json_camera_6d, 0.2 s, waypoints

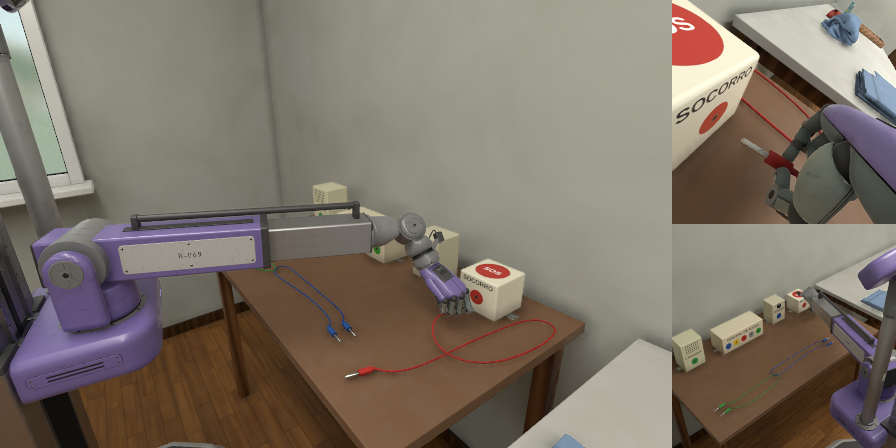R 279 215 881, 16 90 41, 57 25 -78, 0, tips 18 36 104, 19 58 104, 7 33 70, -8 28 64, -17 31 57. Base. Camera 549, -5 -94 -34
{"arm": {"position": [0.279, 0.215, 0.881], "rotation": [0.804, -0.354, 0.478, 0.574, 0.252, -0.779], "gripper": 0.000, "thumb": [0.018, 0.036, 0.104], "index": [0.019, 0.058, 0.104], "middle": [0.007, 0.033, 0.070], "ring": [-0.008, 0.028, 0.064], "little": [-0.017, 0.031, 0.057]}, "base": [0.000, 0.000, 0.000]}

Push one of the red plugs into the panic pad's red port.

{"arm": {"position": [0.285, 0.216, 0.884], "rotation": [0.842, -0.335, 0.423, 0.516, 0.268, -0.814], "gripper": 0.000, "thumb": [0.020, 0.053, 0.093], "index": [0.023, 0.042, 0.093], "middle": [0.007, 0.033, 0.070], "ring": [-0.008, 0.028, 0.063], "little": [-0.017, 0.031, 0.057]}, "base": [0.000, 0.000, 0.000]}
